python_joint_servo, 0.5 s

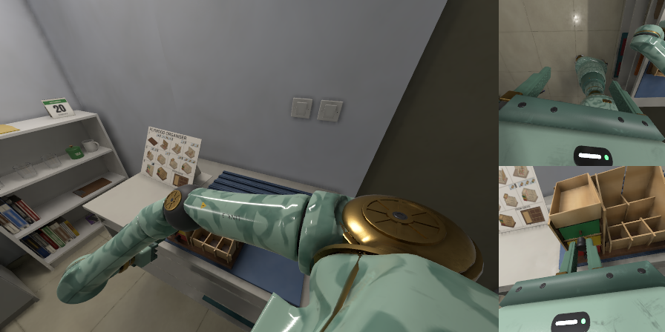R joints 84 -7 -125 53 112 -139 15, 548 -165 126, 24 -88 -40, -97 -26 0, 17. L joints 143 45 -115 109 159 -110 92, 403 220 414, 0 0 -100, 0 -100 0, 110. Torso joints 378. Base. Head -51 33. Camera 109 -69 615, 52 -66 -54, -78 -62 0
right.servo_j([1.468, -0.122, -2.175, 0.925, 1.957, -2.434, 0.254])
right.gripper.move(0.017)
left.servo_j([2.488, 0.792, -2.010, 1.903, 2.776, -1.924, 1.608])
left.gripper.move(0.110)
torso.move(0.378)
base.move(0.000, 0.000, 0.000)
head.move(-0.898, 0.574)

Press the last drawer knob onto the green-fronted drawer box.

right.servo_j([1.463, -0.103, -2.174, 0.936, 1.926, -2.418, 0.238])
right.gripper.move(0.000)
